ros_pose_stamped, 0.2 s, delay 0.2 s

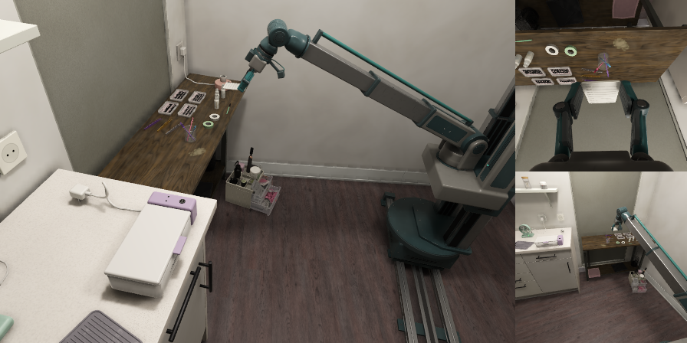R 1049 312 1050, 47 2 -88, -3 100 1, 51. Base. Camera 812 1460 1598, 10 -77 -64, -98 -19 8
pose: {position: {x: 1.0492, y: 0.3118, z: 1.0500}, orientation: {x: -0.014, y: 0.970, z: 0.006, w: 0.242}}
gripper: {position: 0.0514}
base: {forward: 0.0000, left: 0.0000, turn_left: 0.000}

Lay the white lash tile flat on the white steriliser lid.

pose: {position: {x: 1.0492, y: 0.3124, z: 1.0498}, orientation: {x: -0.014, y: 0.970, z: 0.005, w: 0.242}}
gripper: {position: 0.0477}
base: {forward: 0.0001, left: 0.0574, turn_left: -0.002}
